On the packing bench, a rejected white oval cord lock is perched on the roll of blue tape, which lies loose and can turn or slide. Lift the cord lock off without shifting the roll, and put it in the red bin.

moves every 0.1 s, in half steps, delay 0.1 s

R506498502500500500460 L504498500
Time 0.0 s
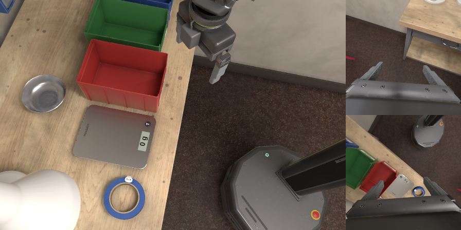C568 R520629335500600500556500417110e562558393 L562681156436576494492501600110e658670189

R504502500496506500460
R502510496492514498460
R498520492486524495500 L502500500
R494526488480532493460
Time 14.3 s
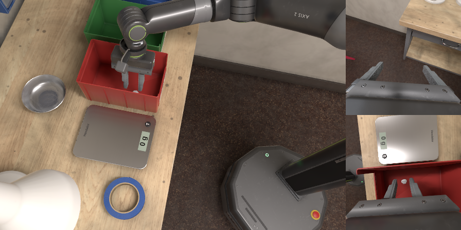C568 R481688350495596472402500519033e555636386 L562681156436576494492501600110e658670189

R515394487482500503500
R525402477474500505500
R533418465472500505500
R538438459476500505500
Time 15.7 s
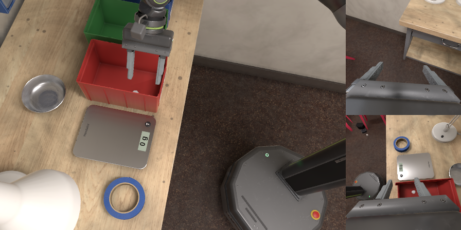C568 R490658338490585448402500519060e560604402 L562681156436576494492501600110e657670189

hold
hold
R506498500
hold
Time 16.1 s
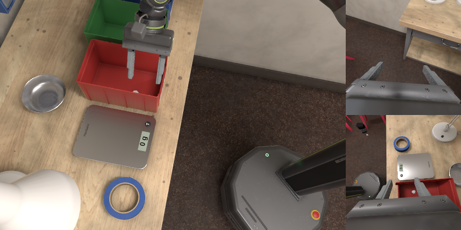C568 R491658339490585448402500519060e560604403 L562681156436576494492501600110e657670189

hold
hold
hold
hold
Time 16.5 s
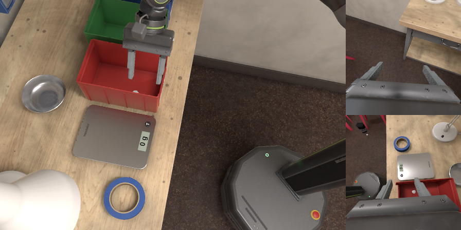C568 R491658339490585448402500519060e560604403 L562681156436576494492501600110e657670189

hold
hold
hold
hold
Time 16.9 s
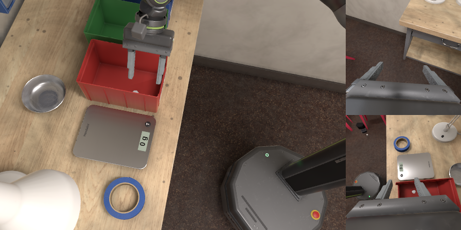C568 R491658339490585448402500519060e560604403 L562681156436576494492501600110e657670189

done
